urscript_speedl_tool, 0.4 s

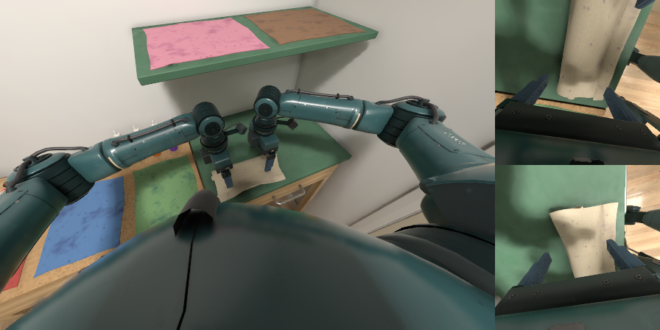R 45 448 363, -3 100 -1, 39 1 -92, 105. L -78 450 303, 5 100 2, 39 0 -92, 106. Base. Head -13 54. Camera 1308, 0 81 59, 100 0 0

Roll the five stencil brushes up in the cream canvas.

speedl(in_tool([-0.001, -0.004, 0.001, 0.00, 0.00, 0.00]), a=5) # right
rq_move(11) # right
speedl(in_tool([0.001, -0.001, 0.000, -0.01, 0.00, 0.00]), a=5) # left
rq_move(10) # left
set_base([0.000, 0.000, 0.000])
set_head([0.00, 0.00])
